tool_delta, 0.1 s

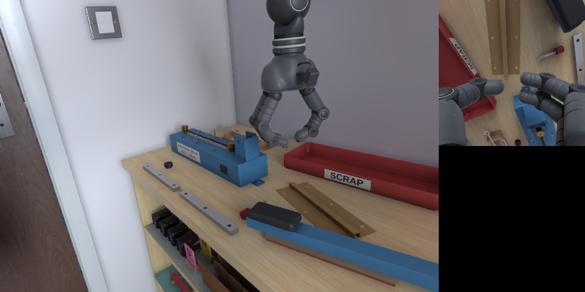R 128 216 568, 0 100 0, -97 0 -23, 22, tips 0 -23 158, 15 22 161, -15 21 160. Camera 339, -3 35 94, 100 10 0

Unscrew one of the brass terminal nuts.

R455522485500500510501t500500500i500500500m500500500
